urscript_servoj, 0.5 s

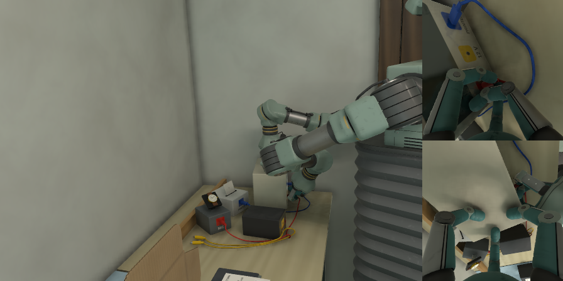R joints 62 -4 -45 59 92 -138 -60, 584 -4 152, 0 0 -100, -91 42 0, 38, tips 0 -23 135, 29 18 134, -17 16 134. L joints 62 9 -102 93 49 -87 155, 522 -51 35, 58 -12 -80, -73 -52 -45, 18, tips 0 -28 99, 10 5 128, -7 9 126. Torso joints 431. Base. Camera -282 1077 625, 73 -65 -24, -68 -73 -8
servoj([1.0798, -0.0694, -0.7810, 1.0226, 1.6000, -2.4159, -1.0509]) # right
rq_move(187) # right
set_thumb([0.000, -0.023, 0.135]) # right
set_index([0.029, 0.018, 0.134]) # right
set_middle([-0.017, 0.016, 0.134]) # right
servoj([1.0863, 0.1605, -1.7732, 1.6284, 0.8469, -1.5121, 2.7049]) # left
rq_move(223) # left
set_thumb([0.000, -0.028, 0.099]) # left
set_index([0.010, 0.005, 0.128]) # left
set_middle([-0.007, 0.009, 0.126]) # left
set_torso([0.431])
set_base([0.000, 0.000, 0.0000])

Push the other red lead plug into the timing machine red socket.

servoj([1.0740, -0.0832, -0.7775, 0.9786, 1.5365, -2.3508, -1.1154]) # right
rq_move(208) # right
set_thumb([0.000, -0.024, 0.134]) # right
set_index([0.020, 0.009, 0.137]) # right
set_middle([-0.022, 0.012, 0.134]) # right
servoj([1.0634, 0.1601, -1.7470, 1.6216, 0.8395, -1.5200, 2.6838]) # left
rq_move(253) # left
set_thumb([0.000, -0.027, 0.098]) # left
set_index([0.006, 0.004, 0.127]) # left
set_middle([-0.004, 0.006, 0.126]) # left
